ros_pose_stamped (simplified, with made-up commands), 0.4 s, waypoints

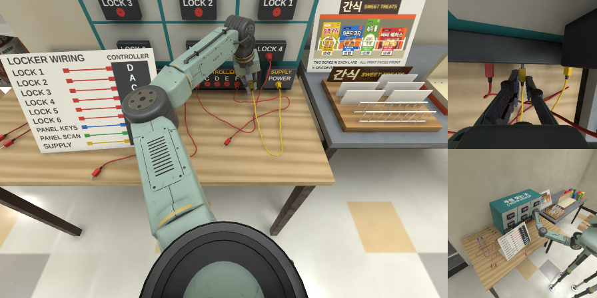R 910 -108 67, 23 -26 -94, 3 -96 27, 12. Base. Head 0 53. Camera 230 0 567, 60 0 -80, 0 -100 0
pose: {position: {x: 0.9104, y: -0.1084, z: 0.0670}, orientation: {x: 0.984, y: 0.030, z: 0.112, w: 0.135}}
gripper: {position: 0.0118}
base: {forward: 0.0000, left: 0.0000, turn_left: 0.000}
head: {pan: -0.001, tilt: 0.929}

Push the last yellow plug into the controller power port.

pose: {position: {x: 0.9154, y: -0.1080, z: 0.0660}, orientation: {x: 0.984, y: 0.030, z: 0.114, w: 0.135}}
gripper: {position: 0.0001}
base: {forward: 0.0000, left: -0.0002, turn_left: 0.000}
